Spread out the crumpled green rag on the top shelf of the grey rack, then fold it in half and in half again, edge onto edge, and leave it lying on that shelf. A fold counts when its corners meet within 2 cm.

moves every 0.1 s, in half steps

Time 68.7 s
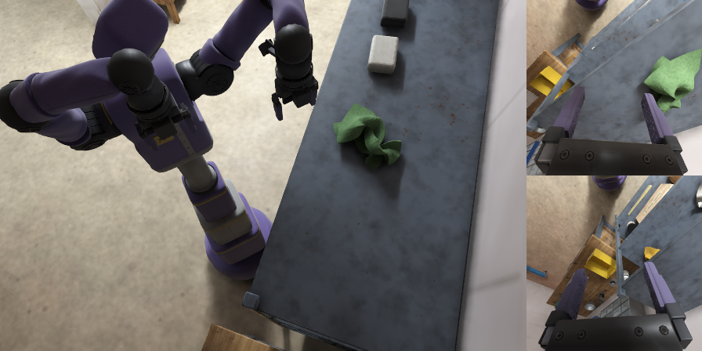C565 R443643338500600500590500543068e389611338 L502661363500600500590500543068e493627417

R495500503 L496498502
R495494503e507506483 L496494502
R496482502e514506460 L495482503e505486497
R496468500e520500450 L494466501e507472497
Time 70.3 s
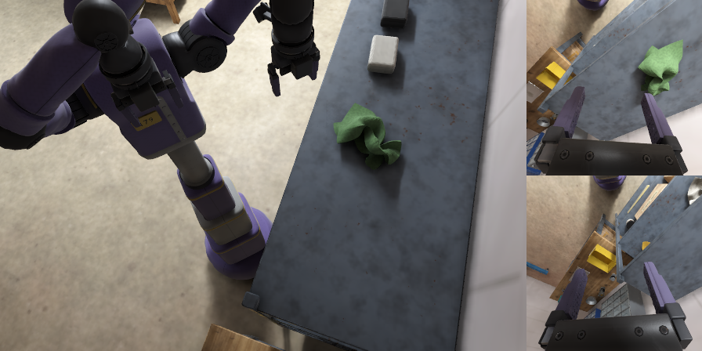C565 R443622338500600500590500543068e396602324 L502640363500600500590500543068e495607417

hold
L497498504500498500500
L506498508497492499500
L519500516495484498500
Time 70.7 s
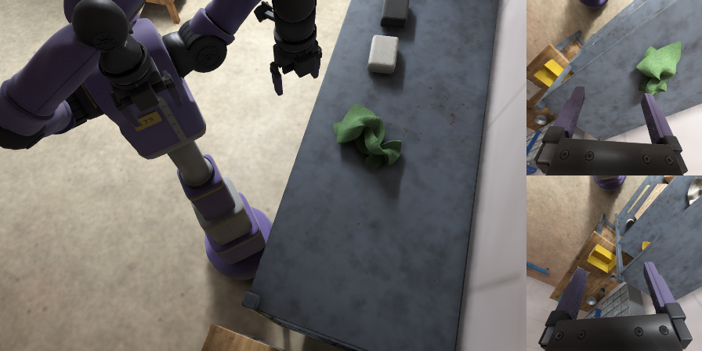C565 R443622338500600500590500543068e396601324 L504640364500600498588501547068e495608417

L531502523493474499500e502514519
L544506532491464500500e500516524
L553512541489458501500e503526530
L557522546490452503500e506536531
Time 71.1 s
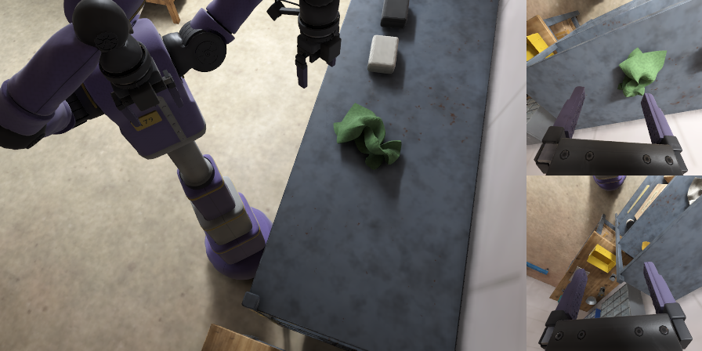C565 R444622338500600500590500543068e396601324 L513642370500600492574505567068e496613424

L559532549491448504500
L556544548492446506500
L552556544495446509500e514554520
L549564537498448510500e519562511
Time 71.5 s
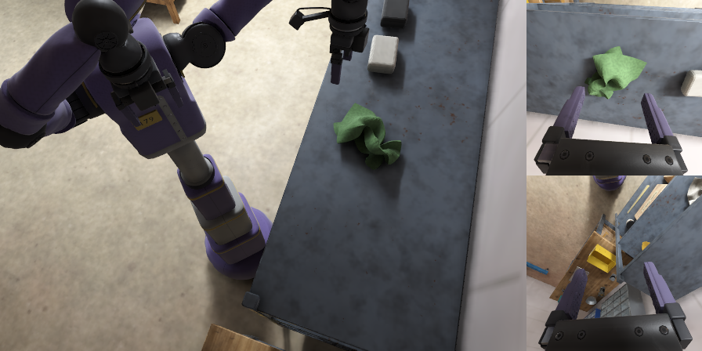C565 R443622338500600500590500543068e396602324 L527652380498599485541514590068e498624430

L542570527501452511500e519560502
L535570517504458509500e519554493
L528568507508464507500e523552482
L523562498511468504500e524546475
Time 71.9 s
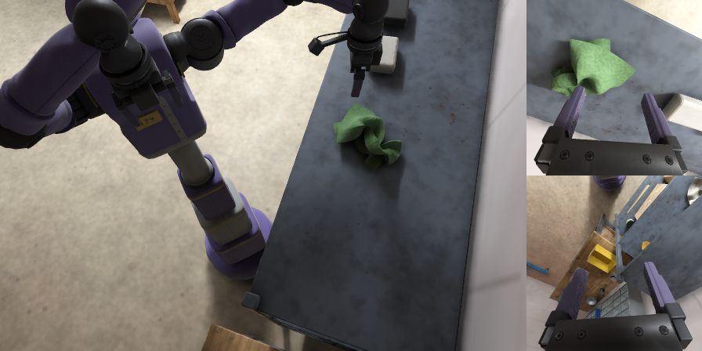C565 R444622338500600500590500543068e396602324 L536667383495599487509514599068e502636430

L518550491512472501500e524536471
L514540489513476498500e519524471
L513530489512482497500e517516472
L512520492511486495500e515512475
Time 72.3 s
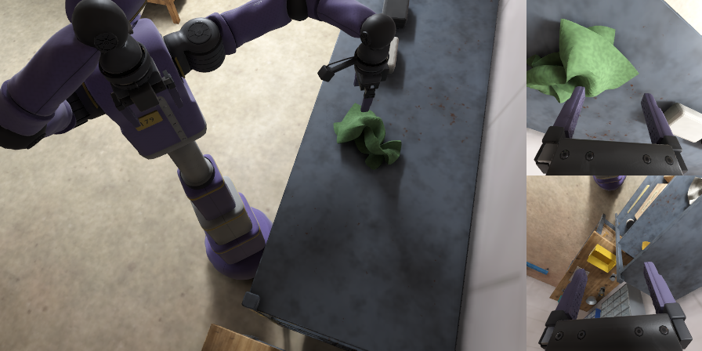C565 R443622338500600500590500543068e395602324 L542678380497600496490504599068e505641424

L508512494508490494500e512508479
L505508496506492495500
L502504499
hold
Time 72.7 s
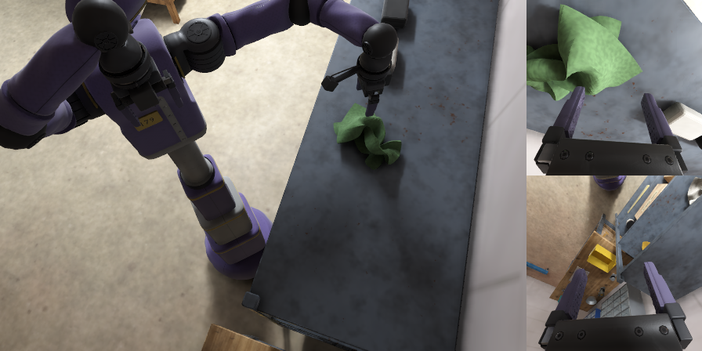C565 R443622338500600500590500543068e396602324 L543680379500600500485500599068e506642421

hold
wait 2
L494496501
L490496503
hold
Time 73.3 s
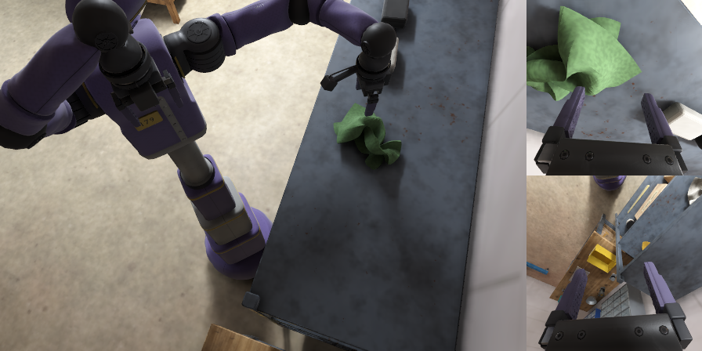C565 R444622338500600500590500543068e396602324 L543679379500600500485500599068e506642422

hold
hold
L496514500
L496532500
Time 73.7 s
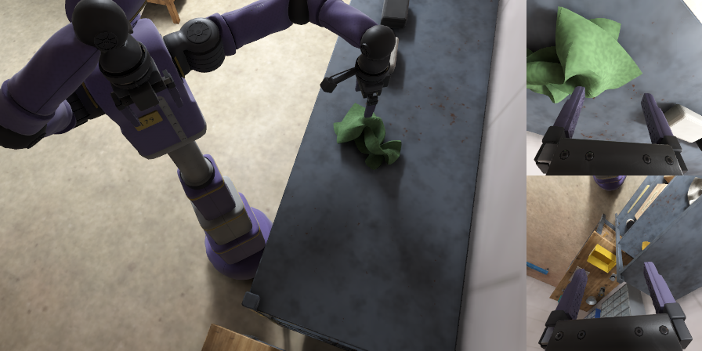C565 R443622338500600500590500543068e396602324 L543682379500600500485500599068e506642422

L496552500
L495564498
L493558499
L494546501
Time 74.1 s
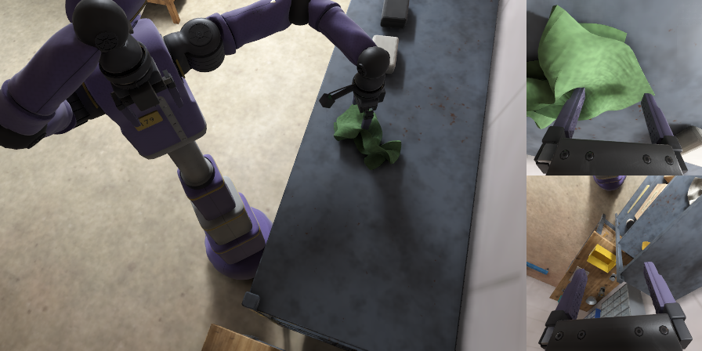C565 R444622338500600500590500543068e396602324 L543695379500600500485500599068e506643422

L496528502
L496514502
L495508503
L496508502503500501497
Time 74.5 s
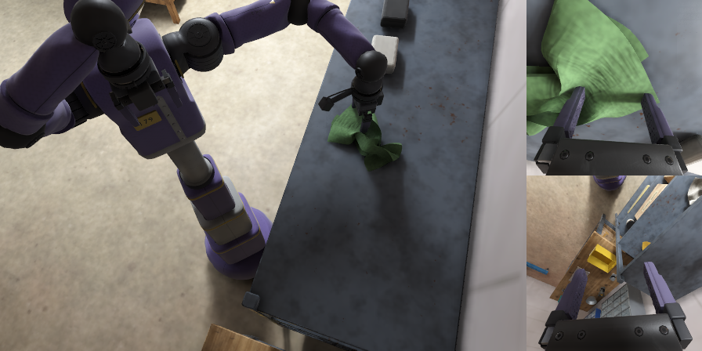C565 R443622338500600500590500543068e396602324 L543697378500600499485501599068e506643422

hold
L496508502503500501497
L495508504503500501497
L495508504504500500497
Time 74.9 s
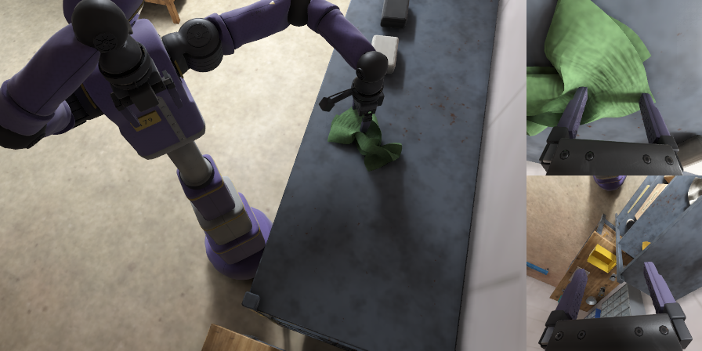C565 R443622338500600500590500543068e396602325 L543697378500600498485502599062e506643422

L495508504504500498497
L495508504502500499497
L496508506503500501497
L495508504504500500497
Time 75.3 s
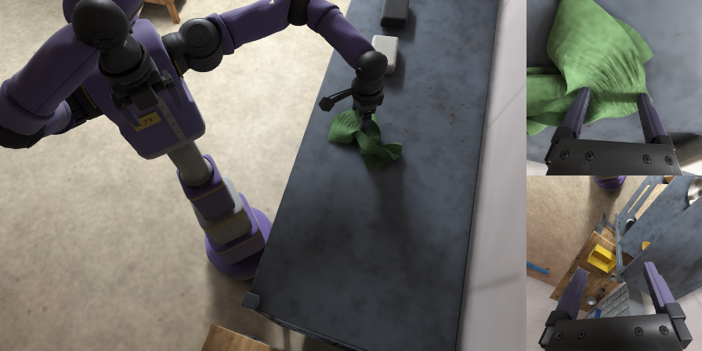C565 R443622338500600500590500543068e396602325 L543697378500600498484502599055e506643422

L497508504504500500497
L497508504503500501497
L495508504503500501497
L495508504504500500497
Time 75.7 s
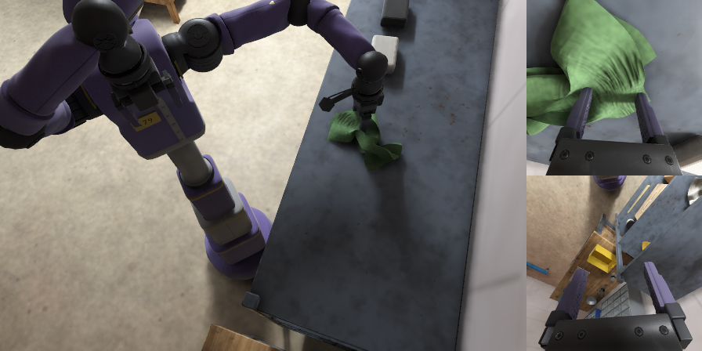C565 R443622338500600500590500543068e396602325 L543697378500600498484502599050e506643422

L495508504504500500497
L495508504503500501497
L495508504503500501497
L495508504504500500497
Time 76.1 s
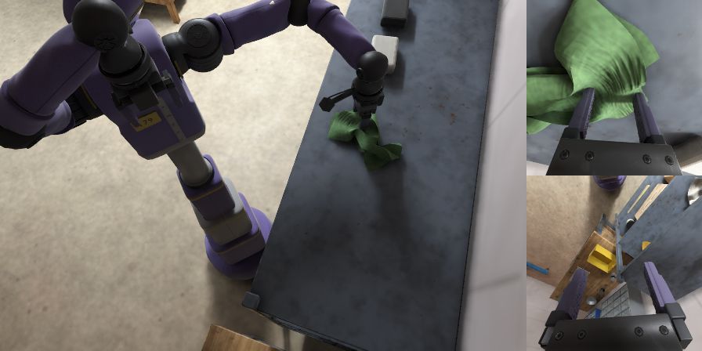C565 R443622338500600500590500543068e396602325 L543697378500600498484502599046e506643422

L495508504504502500497
L495508504504502500497
L495508504504500498497
L495508504504500498497
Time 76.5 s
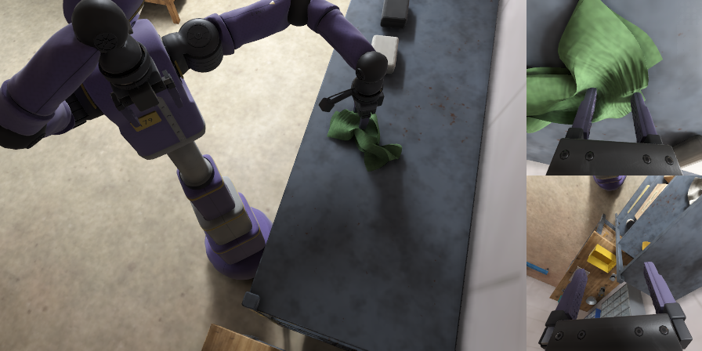C565 R443622338500600500590500543068e396602325 L543697378500600498485502599041e506643422

L496508506503500501497
L496508506503500501497
L495508504504500500497
L495508504504500500497
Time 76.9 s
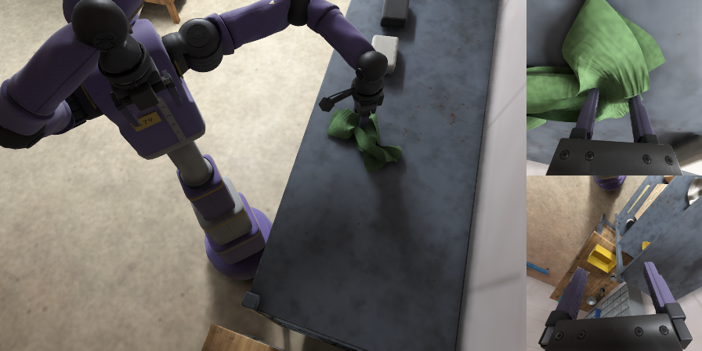C565 R443622338500600500590500543068e396602325 L543697378500600498484502599036e506643422

L495508504504500500497
L495508504504500500497
L495508504503500501497
L496508506503500501497
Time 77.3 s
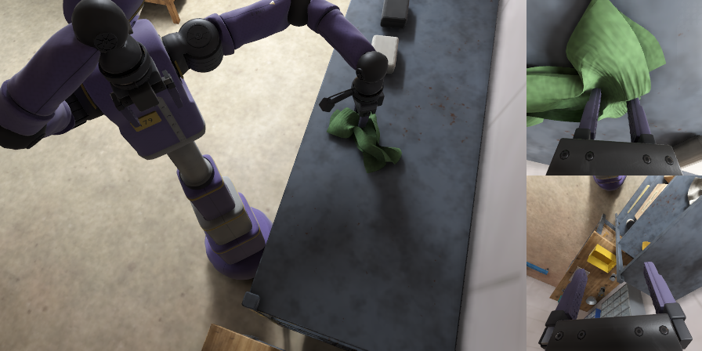C565 R443622338500600500590500543068e396602325 L543697378500600498484502599029e506643422

L496508506504502500497
L495508504504502500497
L495508504504500500497
L495508504503500501497
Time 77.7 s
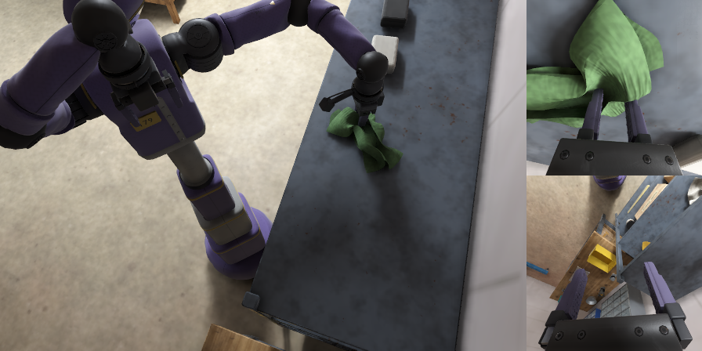C565 R443622338500600500590500543068e396602325 L543697378500600499485501599024e506643422

L495508504502500499497
L495508504504500498497
L495508504504500500497
L495508504503500501497
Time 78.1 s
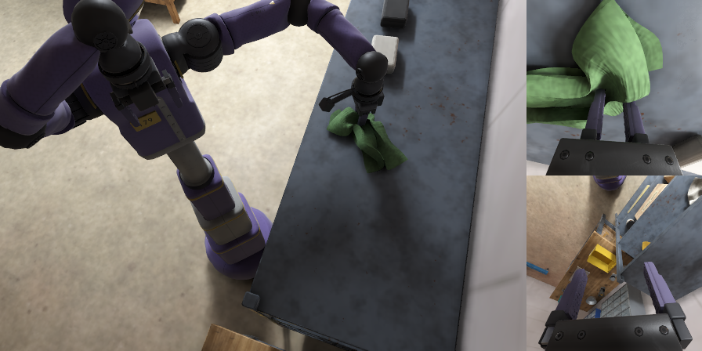C565 R443622338500600500590500543068e396602325 L543697378500600499484501599020e506643422

L495508504503500501497
L495508504504500500497
L495508504504500498497
L495508504502500499497
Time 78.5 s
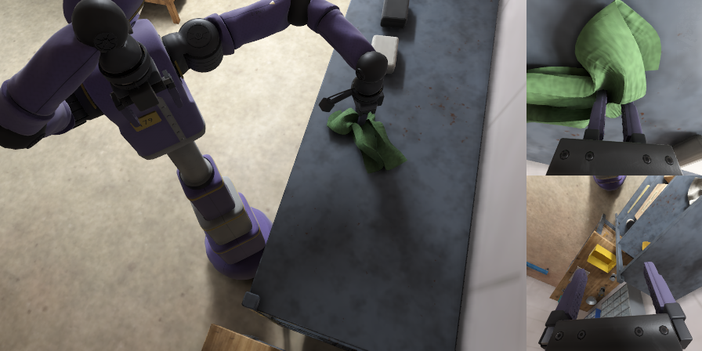C565 R443622338500600500590500543068e396602325 L543697378500600499484501599016e506643422

hold
L495508504503502501497
hold
L497508504504500500497
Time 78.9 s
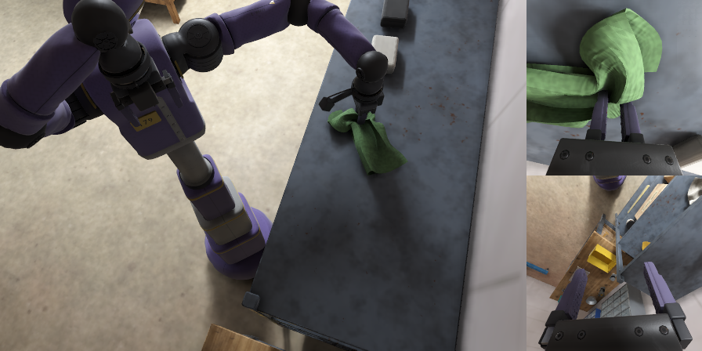C565 R443622338500600500590500543068e396602325 L543697378500600499485501599013e506643422

hold
L495508503502500499497
hold
L495508504503500501497
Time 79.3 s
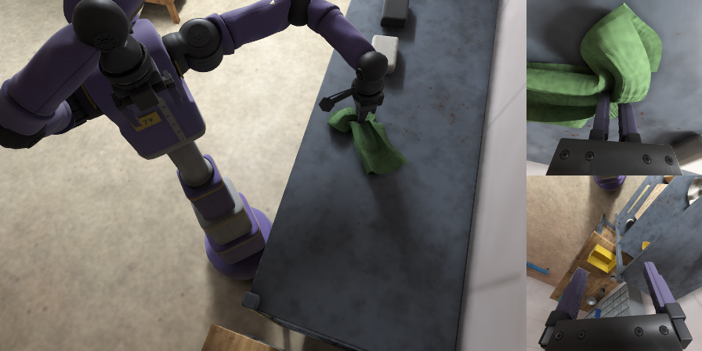C565 R443622338500600500590500543068e396602325 L543697378500600499484501599010e506643422

hold
L495508504502500499497
hold
hold
hold
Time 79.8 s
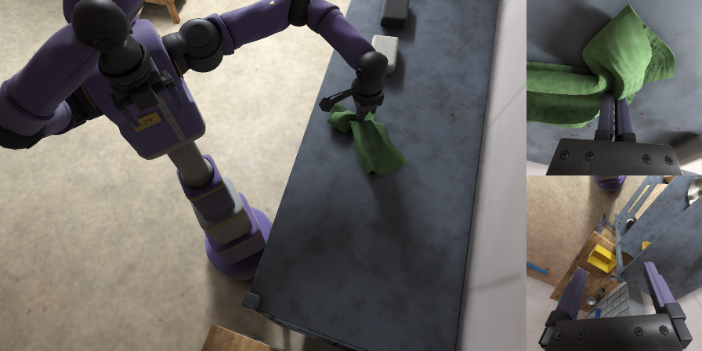C565 R443622338500600500590500543068e396602325 L543697378500600499484501599002e506643422

hold
L495508504502500499506
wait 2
R498502501504502498500 L493494499500502500490
R500508500509506496488e490502494 L490474494496500497500
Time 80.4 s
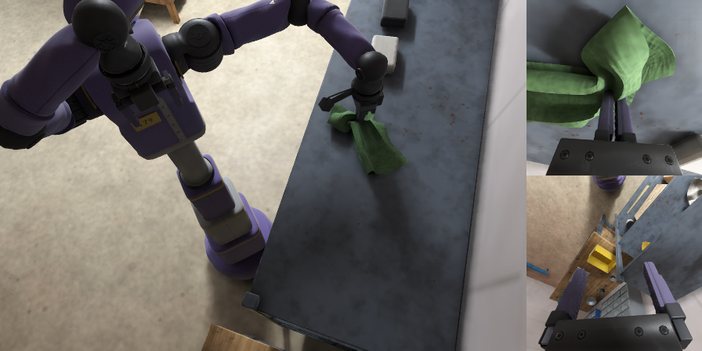C565 R444622338500600501590499543068e396602324 L543697378500600499485501599002e506643422

R499514498516510492500e481504487 L483442484493500495500
R498518496523514489479e477510480 L474414477490500494500
R497522495527516487500e481518474 L466404470489500492500
R500522496527516487494 L462402463488500493500
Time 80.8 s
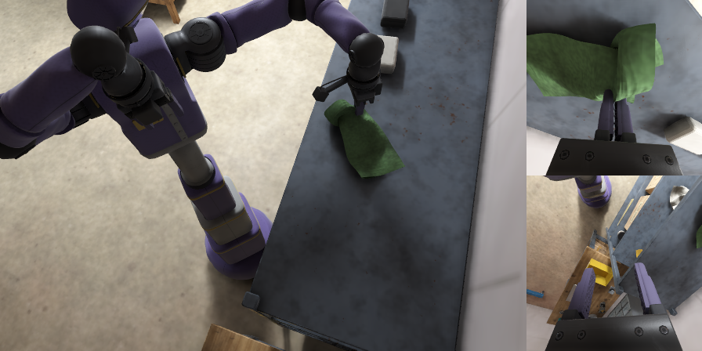C565 R445626337509598517594486532047e390604320 L539681373505600493485508598002e505642424

R505522496527516487500 L462404458488500493500
R509524496529516486500 L461408456488500493500
R510522497529516486500 L459410455488500493500
R506520499528516489500 L458412454490500494500
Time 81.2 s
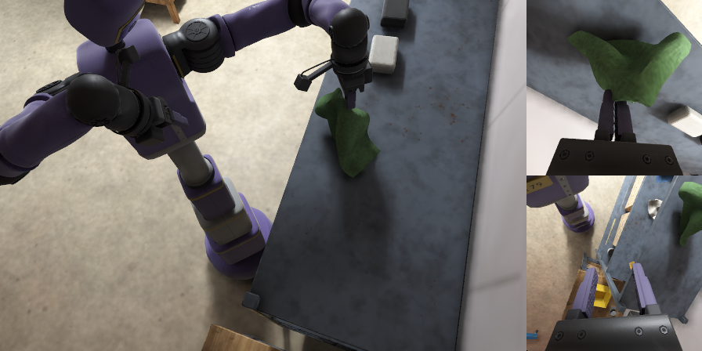C565 R448631335522591536594471516041e386611313 L531660363511598484485518597002e508641418

R504518498524514491500 L460424457490500494500e512486446
R501516497520512490500 L459436462491500495500e506472457
R502514499520512490500 L460436464491500495500e502456462
R504516498523514489500 L456430459490500494500e497448461
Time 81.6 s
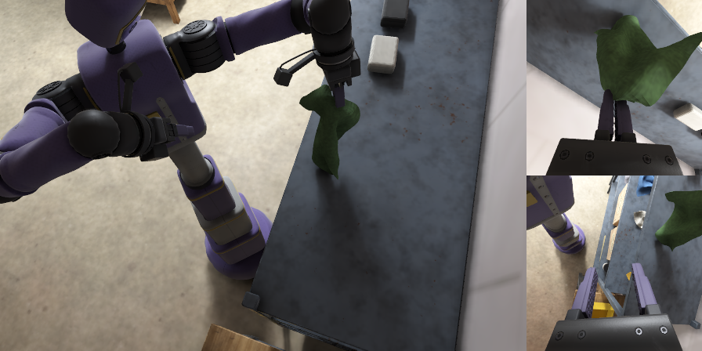C565 R449635334532581549593463500041e381618309 L523645354515596478486524596002e510635408

R505518496527516487500 L451422453490500494500e492438455
R505520493527516487500 L448418447488500494500e487438446
R505520493527516487500 L448420443488500493500e480440445
R505520493527516487500 L445424442489502492500e470434452
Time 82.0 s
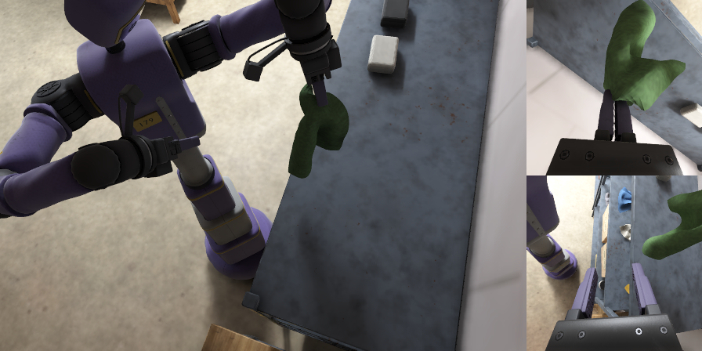C565 R452640333546566559588456480041e376627306 L512628342520594471487532594002e507621397

R505520493527516487500 L446424444490502494500e460428457
R506518495527516487500 L448426447488500494500e452430461
R505518496527516487500 L451434453488500494500e450438464
R505518496530516488500 L463452465491500495500e460458468
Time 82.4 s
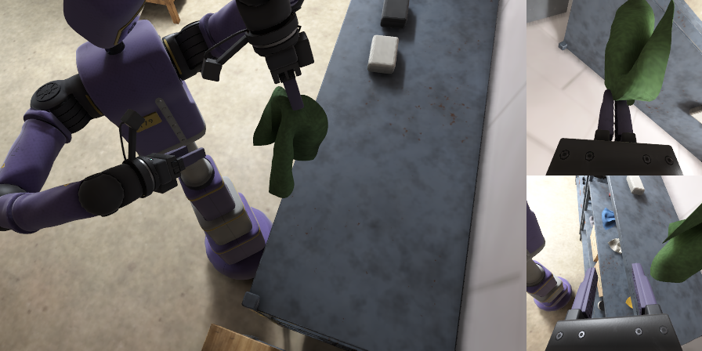C565 R454644331558550565581454463041e371636304 L503613331524591465488538592002e496605389

R505518493530516488500 L476470478e474480475
R509520491527518487500 L489486492497502499500
R509520491527518487500 L496498500
R510518493527516487500
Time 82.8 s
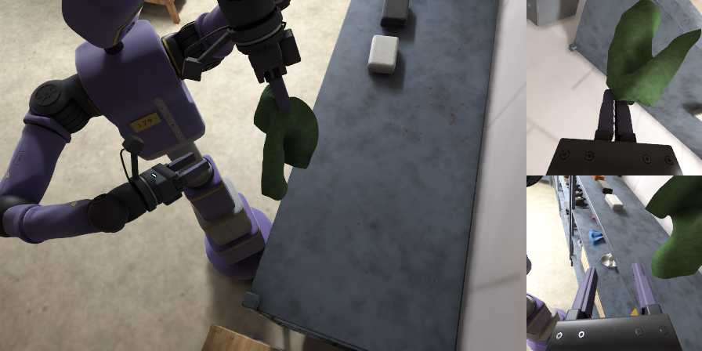C565 R456648329571529565570457443041e367646304 L498608327525589463489541591002e493602387

R507518492528516489500
R507518492528516489500
R506518490527516487500
R505518491527516487500
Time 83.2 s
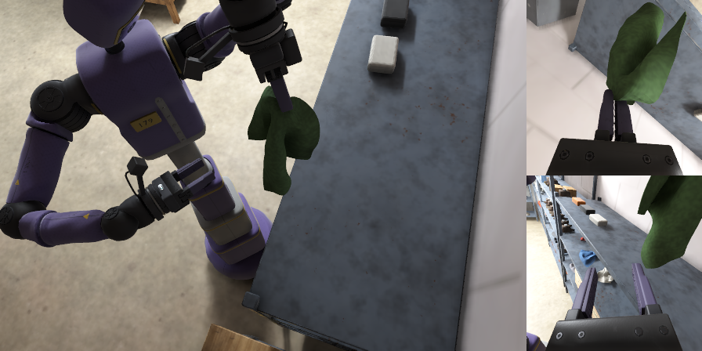C565 R458653326581505558557467424041e364657306 L499608327525589463489541591002e493603387

R505518491527516487500
R506518488529516486500
R506518488530516488500
R506518488528518489500
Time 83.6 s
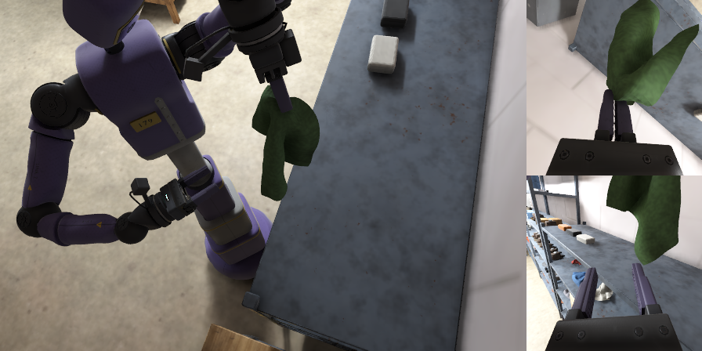C565 R460658323587485547544480412041e363669311 L499608327525589463489541591002e493603387

R506518488527518487500
R504518489525516488500
R505518491524514491500
R502512495518510491500
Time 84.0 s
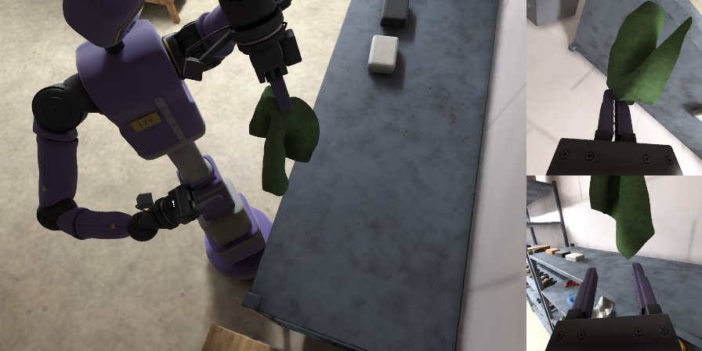C565 R462662320590470531531496405041e364681318 L499608327525589463489541591002e493603387

R498508496511506495500
R497504499505504497500
hold
R496498502500500500500
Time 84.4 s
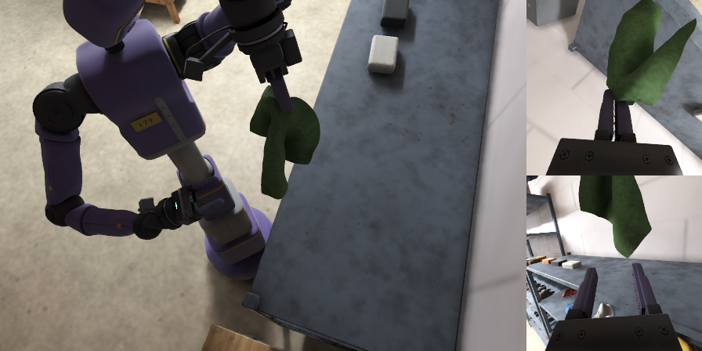C565 R462663319590465526528500404041e365684320 L499608327525589463489541591002e493603387

hold
hold
R497498504 L497498504
R495496504
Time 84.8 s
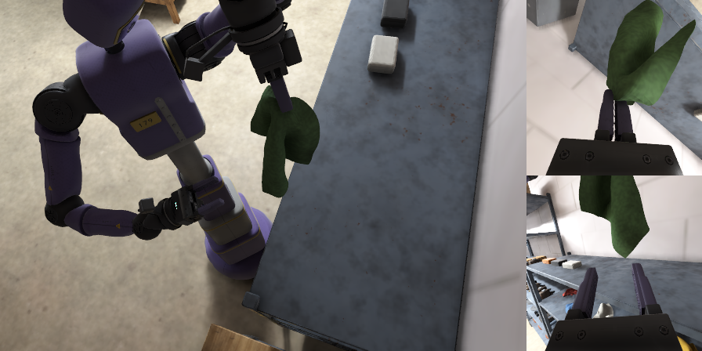C565 R462663319590466526528500404041e364684320 L499608327525589463489541591002e493603387

R495496507 L497500504
hold
hold
R496498502
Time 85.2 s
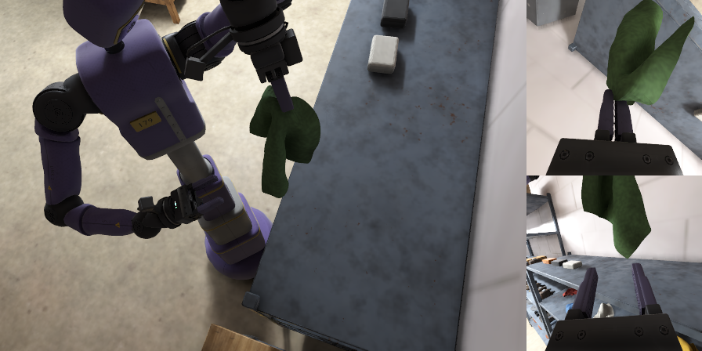C565 R462663319590466526528500404041e364684320 L499608327525589463489541591002e493603387

hold
hold
hold
hold
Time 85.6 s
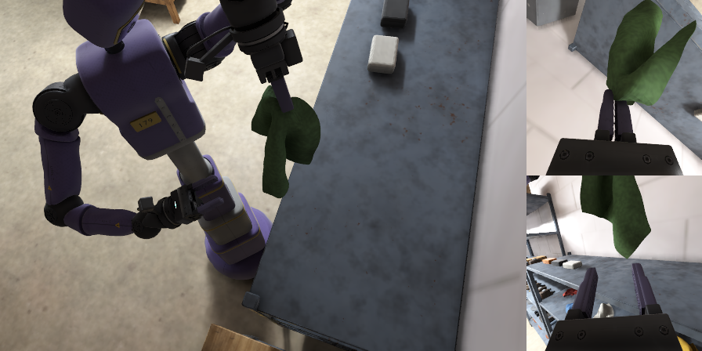C565 R462663319590466526528500404041e364684320 L499608327525589463489541591002e493603387

hold
hold
hold
hold
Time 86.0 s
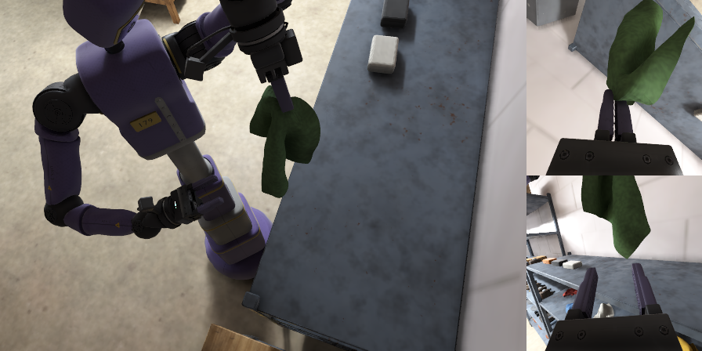C565 R462663319590466526528500404041e364684320 L499608327525589463489541591002e493603387

hold
hold
hold
R498494505499502498500 L497498504499496498500
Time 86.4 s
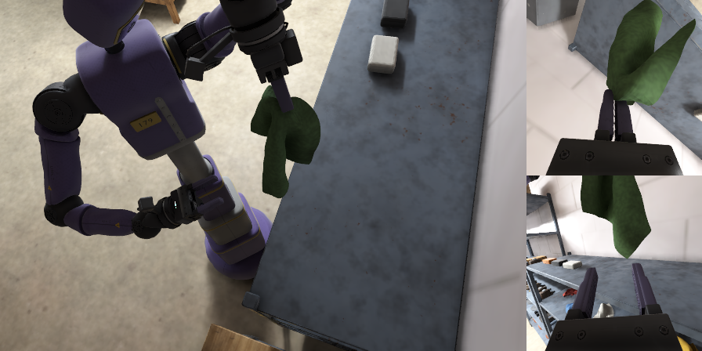C565 R462663319590466526528500404041e364684320 L499608327525589463489541591002e493603387

R502486508499504498500 L497498504499490498500
R504478513496506497500 L495500504500482500500
R508472516496510497500 L498500505500476500500
R509468518496512495500 L498498505498472501500
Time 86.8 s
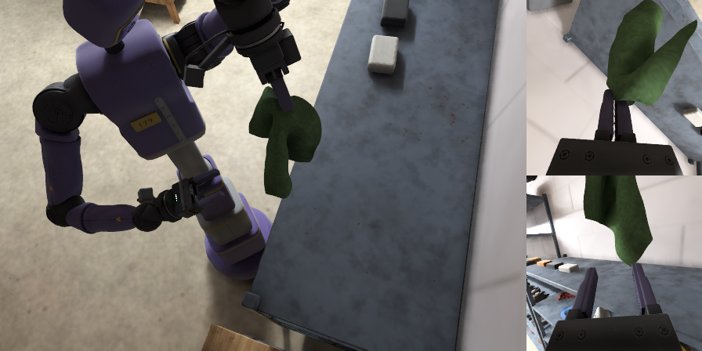C565 R463659321591465522523498403041e365684320 L499608327530589466478541589002e492602386

R509468518496512495494 L498498505500470500500
R509470518496510497500 L498500505499470498500e481488489
R508472516496510497500 L497500504499470498500
R507474514498510496500 L498498505500472500500e481488489
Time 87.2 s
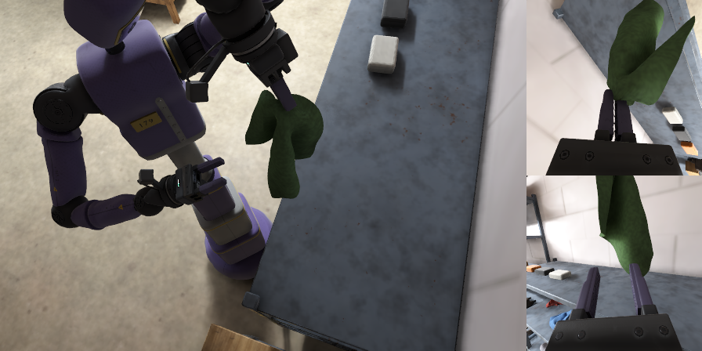C565 R466652325592463516514494401035e369685319 L500608328537589474458541581002e489600385

R506474513498508496500 L498498505500474500500
R504476513496508497500 L495498504498480501500
R504480513496508497496 L495500504500488500500
R503484510 L497500504500494500500
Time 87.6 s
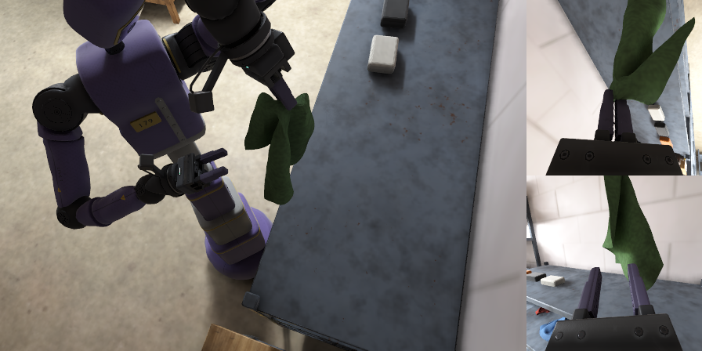C565 R468647327592461510508492401031e372684319 L500608328541589480446541574002e487598383

R501488506499502498500
R498494505499502498500
hold
hold
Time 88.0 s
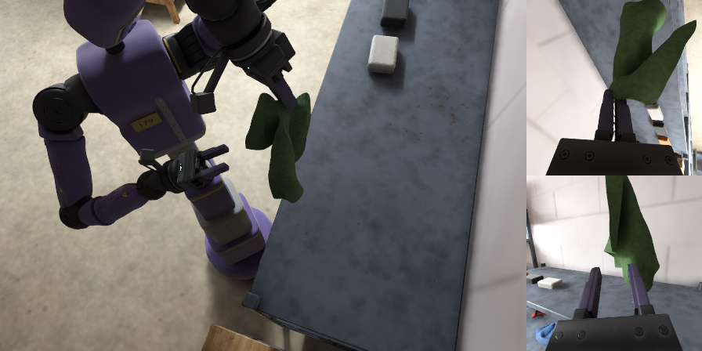C565 R469646328591460509506491401031e373684319 L500608328541589480446541573002e487598383

hold
hold
hold
R496500502
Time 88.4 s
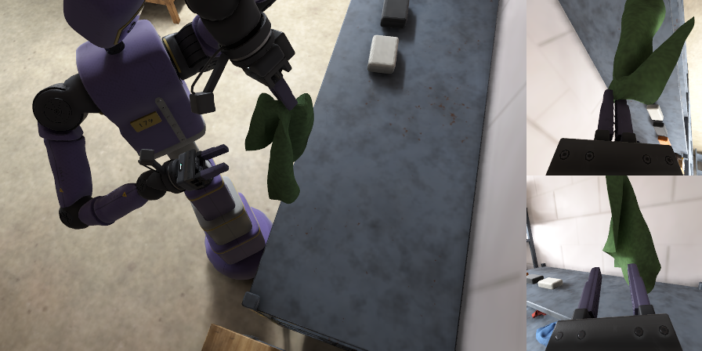C565 R469646328591460509506491401031e373684319 L500608328541589480446541573002e487598383

hold
hold
hold
hold
